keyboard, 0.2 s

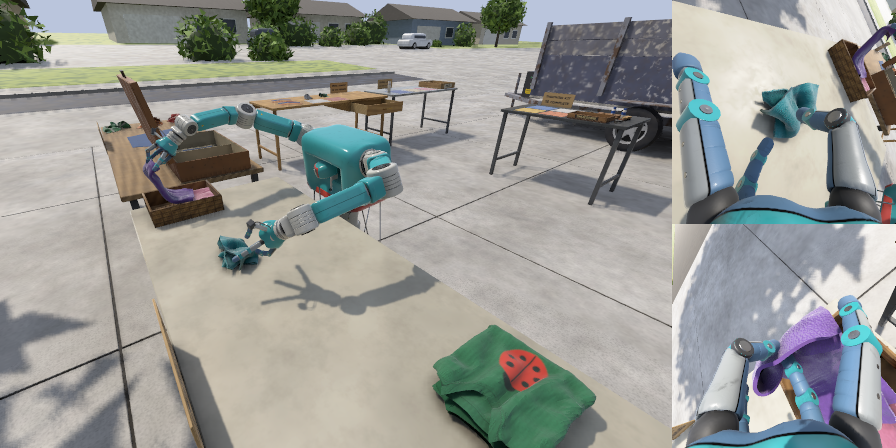R -759 415 1262, -63 63 -45, 52 77 35, 1, tips 0 -14 122, 76 0 122, 0 1 123, -76 0 122. L -252 518 812, -76 56 33, -51 -83 21, 40, tips 0 27 123, 95 0 110, 0 -27 123, -96 0 108. Base. Camera 640, 0 49 87, 100 1 0

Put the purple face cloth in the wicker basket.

R> a8 f14 s5 k1 j1 x1
